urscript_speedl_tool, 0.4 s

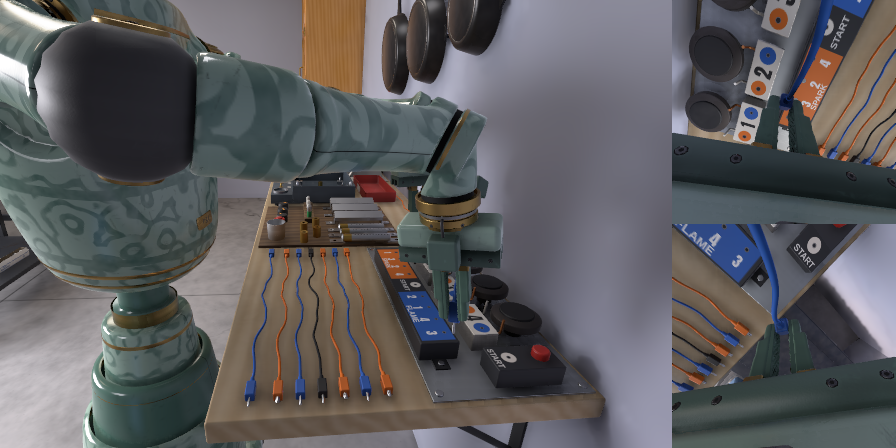R 154 254 400, 19 98 2, 88 -16 -44, 12. L 182 253 740, 6 99 -9, -98 4 -21, 12. Base. Camera 1214, 1 34 94, 100 -3 0

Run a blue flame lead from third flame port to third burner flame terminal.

speedl(in_tool([0.044, -0.004, 0.012, 0.05, 0.60, 0.41]), a=5) # right
rq_move(255) # right
speedl(in_tool([0.109, -0.036, 0.022, -0.01, 0.66, -0.08]), a=5) # left
rq_move(255) # left
set_base([0.000, 0.000, 0.000])
